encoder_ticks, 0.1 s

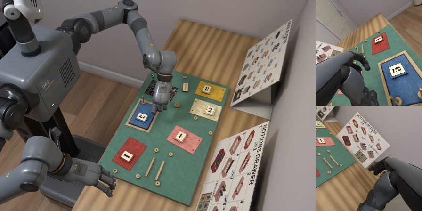R joints 5 75 28 119 -95 90 -169, 439 -302 305, -1 0 -100, 97 25 0, 96, tips 17 -13 122, 29 106 123, 6 107 125, -18 107 121. L joints 27 75 -32 127 94 -61 -28, 464 172 98, -2 1 -100, -24 97 2, 33, tips 17 -13 111, 27 -81 112, 6 -44 75, -13 -40 66. Torso joints 639. Base. Camera 760 -568 1205, -22 55 -81, 93 38 0
2108,2905,2366,3400,964,3070,127,96,17,-13,122,29,106,123,6,107,125,-18,107,121,2352,2897,1688,3494,3116,1357,1728,33,17,-13,111,27,-81,112,6,-44,75,-13,-40,66,639,0,0,2048

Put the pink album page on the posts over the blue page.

2108,2905,2366,3400,964,3069,127,96,17,-13,122,29,106,124,6,107,125,-18,107,121,2363,2864,1636,3498,2927,1415,1970,33,17,-13,110,27,-81,112,6,-44,74,-13,-40,66,639,0,0,2048
